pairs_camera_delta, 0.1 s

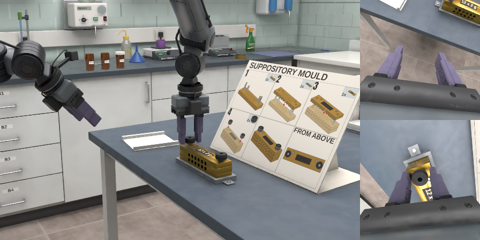R 28 51 1269, 0 97 25, 94 -9 33, 37. L -235 -8 1146, 51 61 61, 66 19 -73, 64. Base. Camera 438, 0 -97 -25

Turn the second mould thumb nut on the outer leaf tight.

R: position x=+0 y=+0 z=+0 rotation rx=+0.0 ry=+0.1 rz=+0.0 grip=-21 | L: position x=+0 y=+0 z=+0
